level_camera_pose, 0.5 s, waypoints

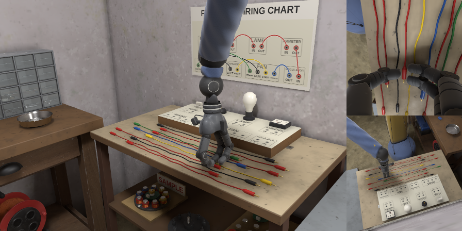R 119 483 907, 3 99 -13, 70 8 71, 13, tips 0 -19 159, 15 17 160, -15 17 160. Base. Camera 496, -1 32 95, 100 4 0
R530621477503599487570508571013t500500500i500500500m500500500 B500500500

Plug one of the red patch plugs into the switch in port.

R530624477503599487570508571012t500501499i500501500m500501500
